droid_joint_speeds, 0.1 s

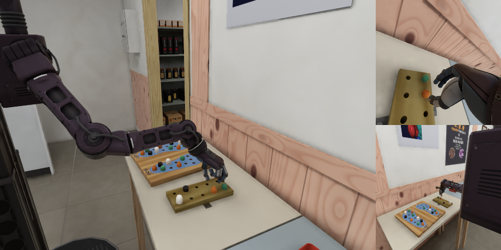R joints 20 39 -4 72 14 -65 42, 513 -473 74, 0 0 -100, 69 -72 0, 26, tips 13 20 104, 20 59 105, 5 59 105, -8 34 56, -18 33 50. Torso joints 787. Camera 100 -945 491, 52 79 -33, 83 -55 -2

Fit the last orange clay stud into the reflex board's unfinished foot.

[0.05, -0.08, -0.04, -0.25, -0.06, 0.21, -0.01, 0.67, 0.000, 0.000, 0.000, 0.000, 0.000, 0.000, 0.000, 0.000, 0.000, 0.000, 0.000, 0.000, 0.000, 0.000, 0.000, 0.000]
